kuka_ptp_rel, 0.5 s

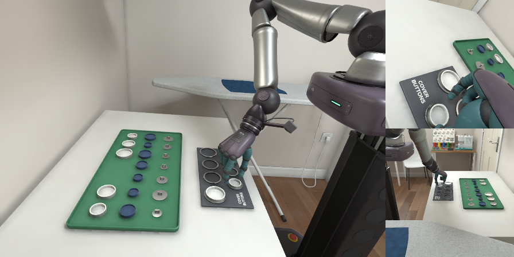R joints 52 80 35 131 -5 -30 -77, 350 64 40, -4 6 -100, 79 61 0, 29, tips 15 17 124, 15 76 126, 6 44 63, -11 42 56, -22 41 51. Torso joints 781. Camera 492 576 433, -2 -90 -44, -100 -2 8

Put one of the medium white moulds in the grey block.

PTP_REL {A1 -12.61, A2 -7.51, A3 3.27, A4 -12.78, A5 11.78, A6 10.08, A7 4.02}
GRIP(39.4)
SET_thumb({thumb_x 0.0, thumb_y 1.8, thumb_z 0.0})
SET_index({index_x 0.1, index_y -1.6, index_z 0.0})
SET_middle({middle_x 0.0, middle_y 0.0, middle_z 6.5})
SET_ring({ring_x 0.7, ring_y -1.8, ring_z 5.1})
SET_little({little_x -0.5, little_y -0.9, little_z 4.8})
